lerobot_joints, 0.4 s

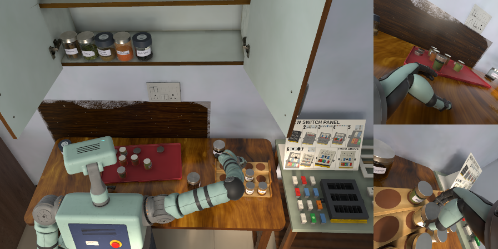R joints 24 112 -39 103 77 -55 101, 450 -592 850, 0 0 -100, 62 -79 0, 41, tips 12 12 104, 18 66 105, 4 66 105. L joints -21 11 -15 128 61 -35 34, 347 83 749, 24 -91 -34, -97 -26 0, 66, tips 13 0 105, 18 -79 106, 3 -78 105. Torso joints 166. Base. Camera -560 -408 2267, 68 5 -73, 4 -100 -4
{"right_j1.pos": 23.8, "right_j2.pos": 111.8, "right_j3.pos": -38.6, "right_j4.pos": 103.4, "right_j5.pos": 77.1, "right_j6.pos": -54.9, "right_j7.pos": 100.7, "right_grip.pos": 50, "right_thumb_x.pos": 11.7, "right_thumb_y.pos": 12.3, "right_thumb_z.pos": 104.3, "right_index_x.pos": 17.7, "right_index_y.pos": 65.6, "right_index_z.pos": 105.3, "right_middle_x.pos": 3.5, "right_middle_y.pos": 65.6, "right_middle_z.pos": 105.2, "left_j1.pos": -20.6, "left_j2.pos": 10.9, "left_j3.pos": -15.2, "left_j4.pos": 128.2, "left_j5.pos": 61.3, "left_j6.pos": -34.5, "left_j7.pos": 34.4, "left_grip.pos": 82, "left_thumb_x.pos": 12.6, "left_thumb_y.pos": -0.2, "left_thumb_z.pos": 104.6, "left_index_x.pos": 18.1, "left_index_y.pos": -79.0, "left_index_z.pos": 105.7, "left_middle_x.pos": 3.1, "left_middle_y.pos": -78.2, "left_middle_z.pos": 105.0, "t1.pos": 165.8, "forward.pos": 0.0, "left.pos": 0.0, "turn_left.pos": 0.0}

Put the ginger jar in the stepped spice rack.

{"right_j1.pos": 22.6, "right_j2.pos": 107.3, "right_j3.pos": -39.3, "right_j4.pos": 102.6, "right_j5.pos": 71.1, "right_j6.pos": -55.0, "right_j7.pos": 104.0, "right_grip.pos": 48, "right_thumb_x.pos": 11.5, "right_thumb_y.pos": 12.2, "right_thumb_z.pos": 104.6, "right_index_x.pos": 17.6, "right_index_y.pos": 66.6, "right_index_z.pos": 105.3, "right_middle_x.pos": 3.5, "right_middle_y.pos": 66.5, "right_middle_z.pos": 105.2, "left_j1.pos": -20.6, "left_j2.pos": 11.0, "left_j3.pos": -15.2, "left_j4.pos": 128.2, "left_j5.pos": 61.4, "left_j6.pos": -34.4, "left_j7.pos": 34.3, "left_grip.pos": 82, "left_thumb_x.pos": 12.5, "left_thumb_y.pos": -0.3, "left_thumb_z.pos": 104.6, "left_index_x.pos": 18.0, "left_index_y.pos": -79.2, "left_index_z.pos": 105.7, "left_middle_x.pos": 3.1, "left_middle_y.pos": -78.3, "left_middle_z.pos": 105.0, "t1.pos": 165.8, "forward.pos": 0.0, "left.pos": 0.1, "turn_left.pos": 0.0}
